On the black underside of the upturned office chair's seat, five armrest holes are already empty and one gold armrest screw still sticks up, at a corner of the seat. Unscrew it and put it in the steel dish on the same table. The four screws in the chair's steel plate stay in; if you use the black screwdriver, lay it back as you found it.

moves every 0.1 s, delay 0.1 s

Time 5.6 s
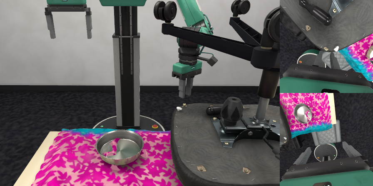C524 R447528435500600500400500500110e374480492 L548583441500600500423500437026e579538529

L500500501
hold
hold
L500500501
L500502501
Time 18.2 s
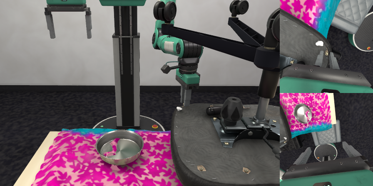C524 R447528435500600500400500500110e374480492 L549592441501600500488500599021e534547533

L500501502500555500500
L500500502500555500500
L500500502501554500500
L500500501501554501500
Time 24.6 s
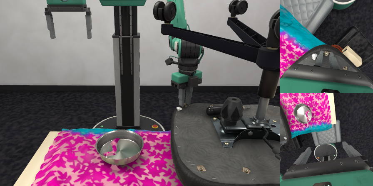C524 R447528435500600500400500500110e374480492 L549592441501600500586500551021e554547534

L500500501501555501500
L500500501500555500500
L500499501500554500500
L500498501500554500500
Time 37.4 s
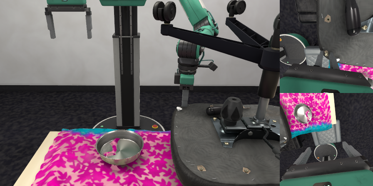C524 R447528435500600500400500500110e374480492 L549592441500600500483500401022e584534528

L500498501500554501500
L500499501500555500500
L500499501500554500500
L500499501500550500486
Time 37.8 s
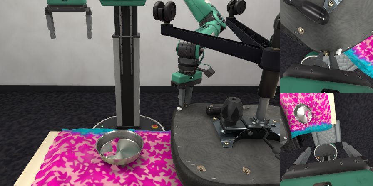C524 R447528435500600500400500500110e374480492 L549592441500600500416500446022e591528524

L500499501500527500500
L500498501500500500500
L500498501500473500500
L500498501500455500496e488514506
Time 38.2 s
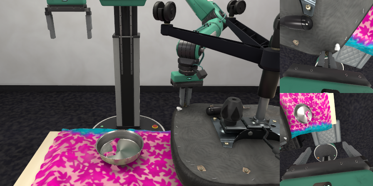C524 R447528435500600500400500500110e374480492 L549592441500600500401500484011e593524523

L500498501499448500500
L500498501499446500500
L500498501500446500500
L500498501500447500500
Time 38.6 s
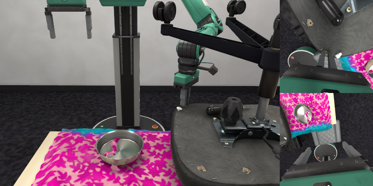C524 R447528435500600500400500500110e374480492 L549592441500600500447500415011e588531526

L501498501500447500500
L501498501500446500500
L501498501500446500500
L501498501500447500500
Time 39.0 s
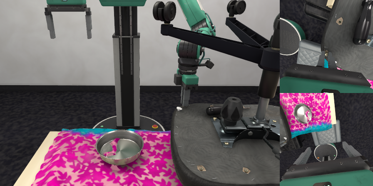C524 R447528435500600500400500500110e374480492 L549592441500600500525500403011e582536529

L500498502500446500500
L500497501500447500500
L500497502501447500500
L500497502500446500500e470509502
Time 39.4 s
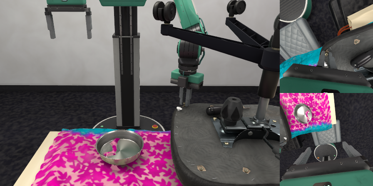C524 R447528435500600500400500500110e374480492 L549592441500600500588500452011e573542532

L500497502500446500500
L500497502500447500500
L500497501500447500500
L500497501500447500500
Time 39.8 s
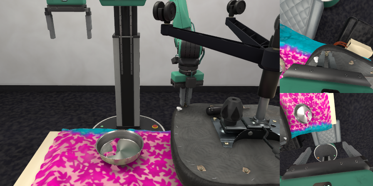C524 R447528435500600500400500500110e374480492 L549592441500600500595500532011e561546534

L500497501500447500500
L500497501500446500500
L500496501499447500500
L500496501499446500500
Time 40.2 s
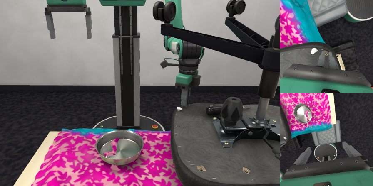C524 R447528435500600500400500500110e374480492 L549592441500600500542500591011e548548534

L500496501500447500500
L500495500500447500500
L500495500499447500500e474494493
L500494500499450500500e477494493
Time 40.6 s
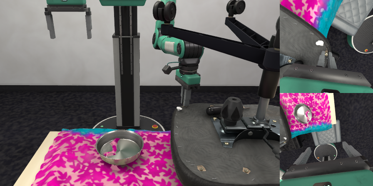C524 R447528435500600500400500500110e374480492 L549592441500600501463499593011e534547533

L501494500499469500500
hold
hold
hold
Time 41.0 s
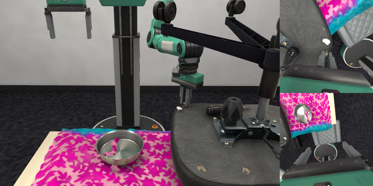C524 R447528435500600500400500500110e374480492 L549592441500600500431499572011e527545532

L500496500500523499510
L500497500500546499500
L501498501500555500500
L501502502500556501500
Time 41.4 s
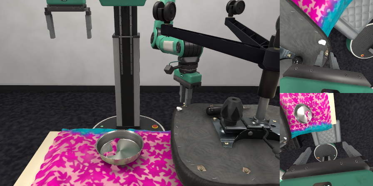C524 R447528435500600500400500500110e374480492 L549591441501600500468500595021e532546533

L500502501500556501500
L499501502501555500500e534500499
L500500502501555500500
L501500502500554500500
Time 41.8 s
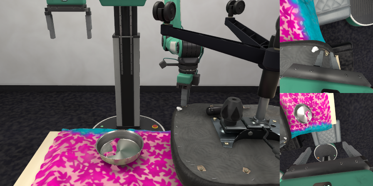C524 R447528435500600500400500500110e374480492 L549592441500600500540500592021e545548534

L500499501500554501500
L499499502501555501500
L500499501501555500500
L500500501500554500500
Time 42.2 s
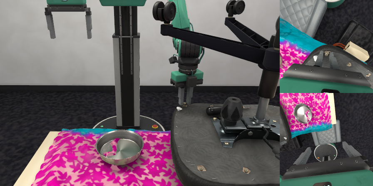C524 R447528435500600500400500500110e374480492 L549592441500600500598500522021e559546534

L500499501500554501500
L500499501500554501500
L500499501500554500500
L500499501500555500500
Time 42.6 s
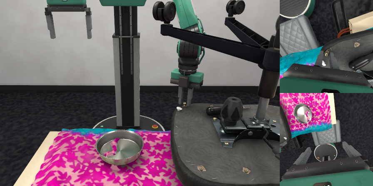C524 R447528435500600500400500500110e374480492 L549592441500600500582500443021e571542532

L500498501500554500500
L500499502500554500500
L500499501500554500500
L500499501501554500500
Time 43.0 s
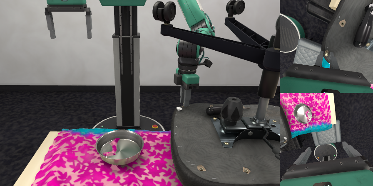C524 R447528435500600500400500500110e374480492 L549592441500600500514500401021e581537529

L500499501501554500500
L500499501500554501500
L500499501500555501500
L500498501500555500500
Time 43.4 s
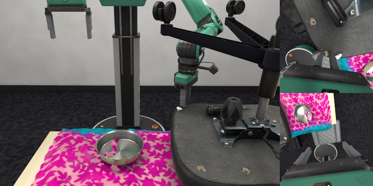C524 R447528435500600500400500500110e374480492 L549592441500600500445500417021e588530526

L500499501500554500500
L500499501500549501486e505491493
L500499501500526500500
L500498501500500500500
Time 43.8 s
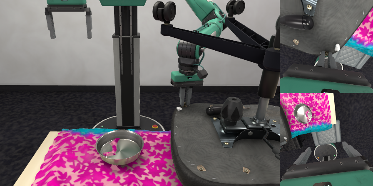C524 R447528435500600500400500500110e374480492 L549592441500600500401500486011e593525523

L500498501500473500500
L500498501500455500500
L500498501499448500500
L500498501499446500500
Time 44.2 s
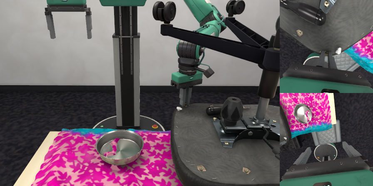C524 R447528435500600500400500500110e374480492 L549592441500600500417500444011e591527524

L500498501500446500500
L500498501500447500500
L500498501500446500500
L500498501500446500500
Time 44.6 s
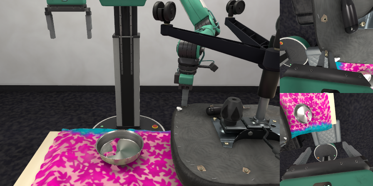C524 R447528435500600500400500500110e374480492 L549592441500600500485500401011e586533527

L500498501500446500500
L500498501500447500500
L500497501500447500500e475513504
L500497501500447500500
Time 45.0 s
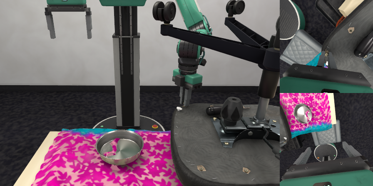C524 R447528435500600500400500500110e374480492 L549592441500600500562500421011e578539530

L500497502500446500500
L500497502500446500500
L500497501500447500500
L500497501500446500500
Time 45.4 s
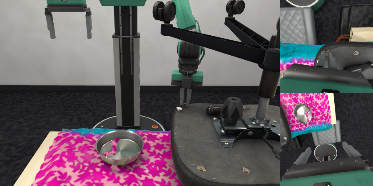C524 R447528435500600500400500500110e374480492 L549592441500600500600500491011e567544533

L500497501500447500500
L500497501500446500500
L500497501499446500500
L500497501499446500500
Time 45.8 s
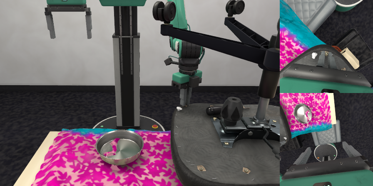C524 R447528435500600500400500500110e374480492 L549592441500600500574500567011e555547534

L500496501500447500500
L500496501500447500500
L500496501499447500500
L500495501499446500500
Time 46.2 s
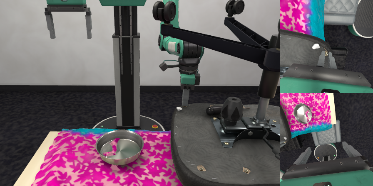C524 R447528435500600500400500500110e374480492 L549592441500600500503500600011e541548534

L500495500500447500500e474493492
L501494500500451500500e478492492
L501494500499470500500
L501495500499489499500
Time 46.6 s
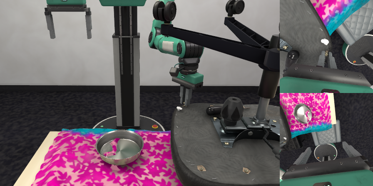C524 R447528435500600500400500500110e374480492 L549592441499600501434499575011e529546532

L501495500
hold
L501495500500505500510
L500496500500524500500
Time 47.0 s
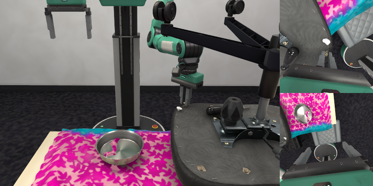C524 R447528435500600500400500500110e374480492 L549592441500600500431500572011e527545532

L500497500499544500500
L500502502500553500500
L501502502501555500500
L500502502501555500500e534502500
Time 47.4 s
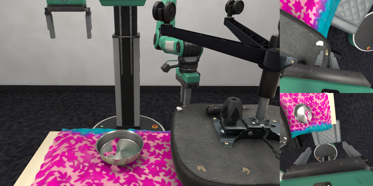C524 R447528435500600500400500500110e374480492 L549591441501600500489500599021e535547533

L500501502501555501500
L500500502501554501500
L500499502500554501500
L500499501500555501500
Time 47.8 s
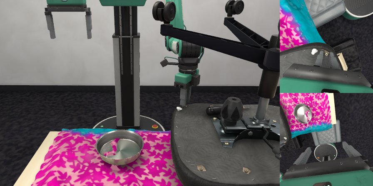C524 R447528435500600500400500500110e374480492 L549592441501600500566500575021e549548534

L500500501500554500500
L500499501500554500500
L500499501501554500500
L500499501501554500500
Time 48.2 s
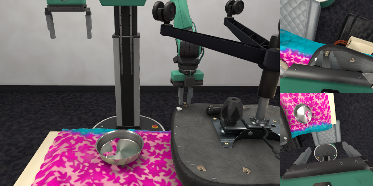C524 R447528435500600500400500500110e374480492 L549592441501600500599499512021e562546534

L500499501500555501500
L500499501500555501500
L500499501500555500500
L500499501500554500500
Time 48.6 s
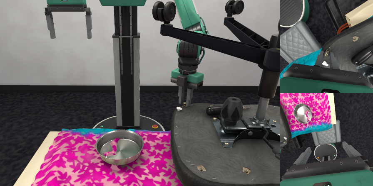C524 R447528435500600500400500500110e374480492 L549592441500600500569500428021e574541531

L500499502501554500500
L500498501500554501500
L500499501500554501500
L500499501500555500500
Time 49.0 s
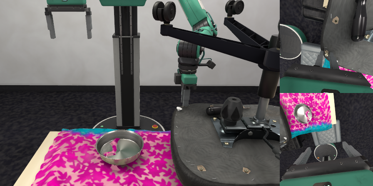C524 R447528435500600500400500500110e374480492 L549592441500600500493500400021e583535528

L500499501500554500500
L500498501500554500500
L500498501500554500500
L499499502500554500500
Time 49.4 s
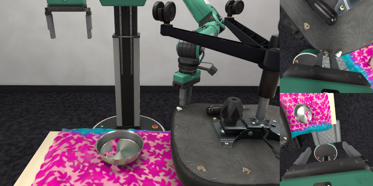C524 R447528435500600500400500500110e374480492 L549592441500600500422500437021e590528525

L499499501500551501487
L500499501
L500499501500499500500
L500499501500473500500e490509503
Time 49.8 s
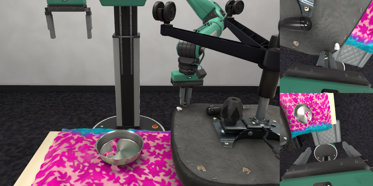C524 R447528435500600500400500500110e374480492 L549592441500600500401500486012e594524522

L500499501500455500500
L500499501500448500496
L500499501500446500500
L500499501500447500500
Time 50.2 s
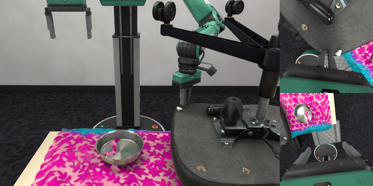C524 R447528435500600500400500500110e374480492 L549592441500600500431500428011e590528525

L500499501500446500500
L500498501500446500500
L501498501500447500500
L501498501500447500500
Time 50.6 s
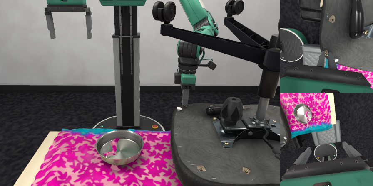C524 R447528435500600500400500500110e374480492 L549592441500600500495500400011e584534528

L501498501500446499500
L500498501500446499500
L500498501500447500500
L500498502500447500500e473512504
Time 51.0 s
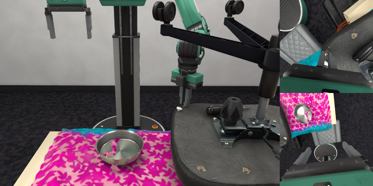C524 R447528435500600500400500500110e374480492 L549592441500600500569500428011e576540531

L500498502500446500500
L500498501500446500500
L500497501500446500500
L500497501499446500500
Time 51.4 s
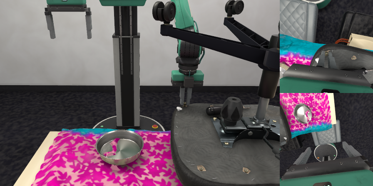C524 R447528435500600500400500500110e374480492 L549592441500600500599500512011e565545533

L500497501499447500500
L500497501500446500500
L500497501500447500500
L500497501499447500500
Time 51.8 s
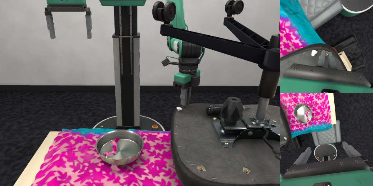C524 R447528435500600500400500500110e374480492 L549592441500600501560499580011e552547534

L500497501499446500500
L500496501499447500500
L500495500499447500500
L500495500500447500500e474494492
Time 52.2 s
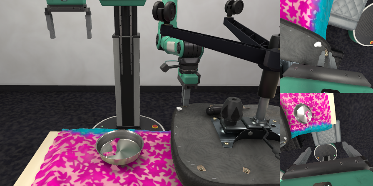C524 R447528435500600500400500500110e374480492 L549592441500600500482500598011e538547534

L500495500500451500500e478493492
L501495500499469500500
L501495500499490500500
hold
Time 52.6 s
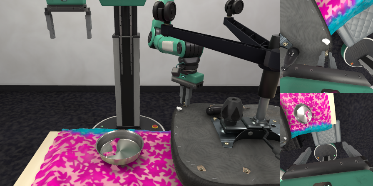C524 R447528435500600500400500500110e374480492 L549592441500600500431499573011e528546532

hold
L500496500499523499510
L500497500499546499500
L500498501500555500500
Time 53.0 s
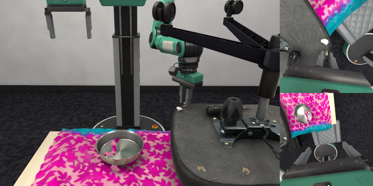C524 R447528435500600500400500500110e374480492 L549591441500600500449501586021e530546533

L501501502501556500500
L500502502501555500500
L500501502501554501500e534500499
L500500502501554501500
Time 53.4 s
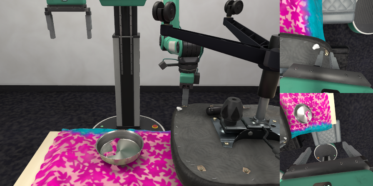C524 R447528435500600500400500500110e374480492 L549591441501600500530500595021e542548534

L500500501500555500500
L500499501500554500500
L500499501501554501500
L500499501501554501500
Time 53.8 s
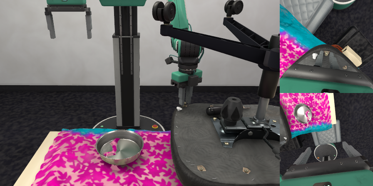C524 R447528435500600500400500500110e374480492 L549591441501600500591499542021e557547534

L500500501500554500500
L500499501500554500500
L500499501500554501500
L500499501500555501500
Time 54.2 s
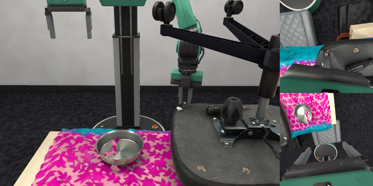C524 R447528435500600500400500500110e374480492 L549591441500600500592500461021e569543532

L500499502500554500500
L500499501500554500500
L500499501501554500500
L500498501500554500500
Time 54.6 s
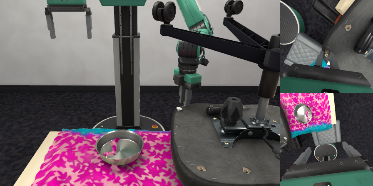C524 R447528435500600500400500500110e374480492 L549592441500600500534500406021e579538530

L500499501500554500500
L500499501500555500500
L500499501500554500500
L499499502501555501500
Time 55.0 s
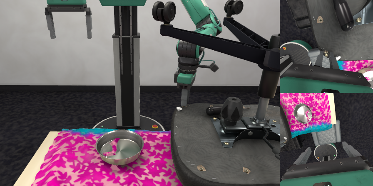C524 R447528435500600500400500500110e374480492 L549592441500600500454500411021e587531526

L500498501500555501500
L500499501500554500500
L500499501500550500487
hold
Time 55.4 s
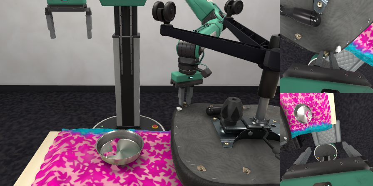C524 R447528435500600500400500500110e374480492 L549592441500600500407500464021e593525523

L500499501500499500500
L500498501500473500500e491509503
L500498501500455500500
L500498501500447500496
